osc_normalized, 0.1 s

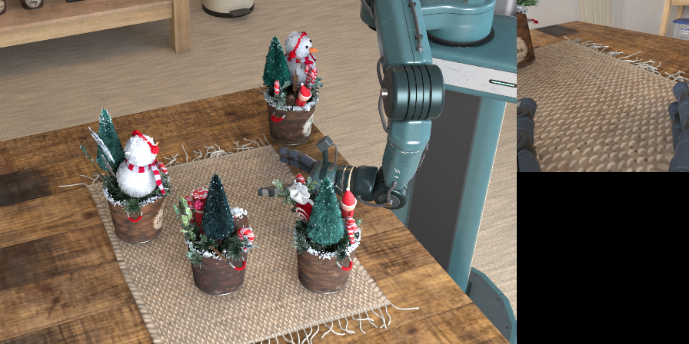R 308 -262 49, 3 -99 -12, -100 -3 1, 106, tips 0 -64 122, 10 63 123, -10 63 123. Camera 1567 178 1021, -76 -29 -59, -36 93 2

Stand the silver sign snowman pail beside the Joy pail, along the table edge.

[0.122, -0.081, 0.001, 0.002, 0.004, 0.108, -1.00, 0.000, 0.000, 0.000, 0.000, 0.000, 0.000, 0.000, 0.000, 0.000]
